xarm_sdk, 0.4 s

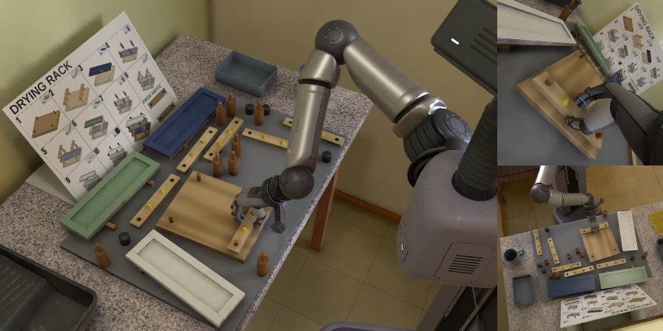R 420 -136 46, 1 0 -100, 95 -30 0, 22, tips 13 21 104, 20 56 105, 5 56 105, -9 36 47. Base. Camera 345 574 1055, 7 -65 -75, -99 -12 1
arm.set_servo_cartesian([420.5, -135.7, 45.6, 179.7, -0.1, 72.6])
arm.set_gripper_position(228)
arm.move_thumb(13.1, 21.5, 104.0)
arm.move_index(19.5, 55.7, 105.0)
arm.move_middle(4.9, 55.8, 105.0)
arm.move_ring(-8.5, 35.8, 46.6)
base.move(0.0, 0.0, 0.0)

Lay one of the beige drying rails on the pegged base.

arm.set_servo_cartesian([420.7, -135.7, 45.1, 179.7, -0.1, 72.6])
arm.set_gripper_position(349)
arm.move_thumb(12.9, 14.9, 104.3)
arm.move_index(19.5, 62.6, 105.4)
arm.move_middle(5.0, 62.3, 105.3)
arm.move_ring(-8.5, 35.4, 46.9)
